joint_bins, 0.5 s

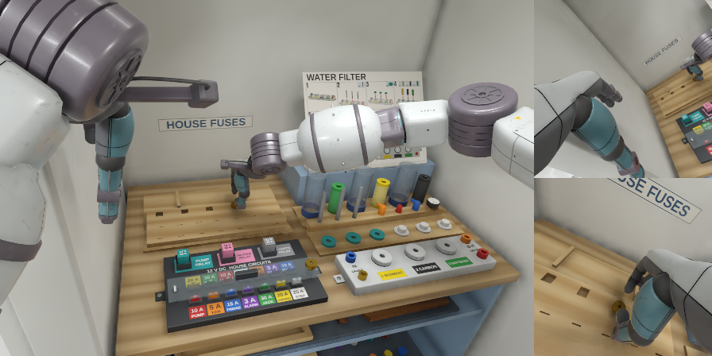R joints 120 17 -113 76 56 -56 94, 926 30 52, 8 12 -99, 97 -23 5, 19, tips 24 31 133, 25 86 135, 9 54 93. L joints 79 72 -14 134 68 -95 38, 575 359 410, 25 9 -96, -97 9 -24, 119, tips 22 14 152, 30 -130 154, 6 -130 154. Torso joints 453. Base. Camera 132 362 650, 75 -41 -52, -44 -90 7

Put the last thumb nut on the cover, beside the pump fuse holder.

126 129 128 127 127 136 122 41 128 128 128 128 128 128 128 128 128 128 128 128 128 128 128 128 255 128 128 128 128 128 128 128 128 128 128 128 128 128
